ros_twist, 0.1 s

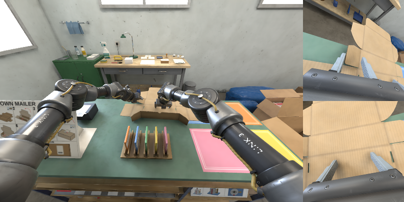R 762 -15 18, 51 4 -86, 8 -100 0, 100. L 809 189 42, 68 -25 -69, 1 -94 35, 48. Base. Head 6 38. Camera 129 9 563, 79 8 -61, 10 -99 0

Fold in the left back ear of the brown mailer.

right_twist: {linear: {x: 0.000, y: 0.000, z: 0.000}, angular: {x: 0.00, y: 0.00, z: 0.00}}
right_gripper: {position: 0.100}
left_twist: {linear: {x: -0.009, y: -0.040, z: 0.074}, angular: {x: 0.00, y: 0.00, z: 0.00}}
left_gripper: {position: 0.048}
cmd_vel: {linear: {x: 0.000, y: 0.000}, angular: {z: 0.00}}
head: {pan: 0.00, tilt: 0.00}
